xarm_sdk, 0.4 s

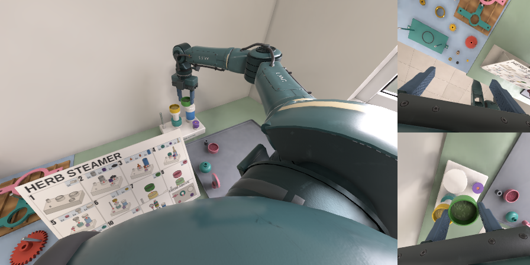R 555 -403 217, 0 0 -100, -93 -37 0, 55. L 438 367 434, 0 0 -100, 0 -100 0, 110. Base. Head -43 46. Camera 88 -55 578, 51 -48 -72, -68 -73 0
right.set_servo_cartesian([555.3, -402.8, 216.7, -179.7, 0.1, -68.5])
right.set_gripper_position(425)
left.set_servo_cartesian([437.6, 367.1, 434.1, -180.0, 0.0, 0.1])
left.set_gripper_position(850)
base.move(0.0, 0.0, 0.0)
head.move(-42.9, 45.7)

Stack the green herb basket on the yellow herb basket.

right.set_servo_cartesian([600.6, -358.0, 216.9, -179.5, 0.0, -68.5])
right.set_gripper_position(394)
left.set_servo_cartesian([437.8, 367.4, 434.2, -180.0, 0.0, 0.1])
base.move(-0.1, -0.1, 0.0)
